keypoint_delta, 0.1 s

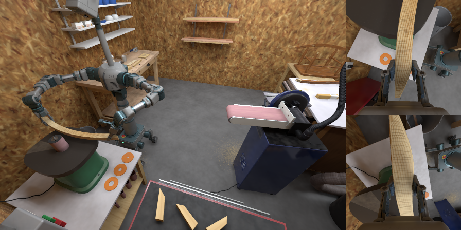R -1000 770 809, 1 100 0, 56 -1 83, 37. L -459 762 651, -57 82 0, 0 0 100, 37. Base. Camera 1764, -1 66 75, 100 2 0

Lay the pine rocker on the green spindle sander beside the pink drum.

R495519487518499529476501466 L494518488500501488500500508 B500500500
